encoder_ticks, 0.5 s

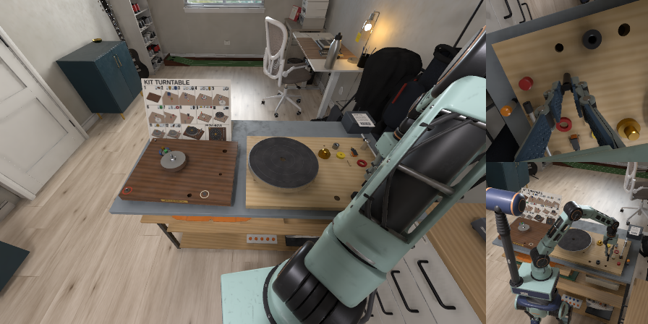R joints 55 34 4 94 -3 53 -41, 353 -416 96, 0 0 -100, 16 99 0, 18. Torso joints 355. Base. Camera -2 124 640, 66 -9 -74, -14 -99 0
2672,2430,2090,3115,2019,2646,1578,18,355,0,0,2048

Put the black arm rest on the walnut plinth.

2686,2387,2110,3084,2012,2721,1584,8,355,0,0,2048
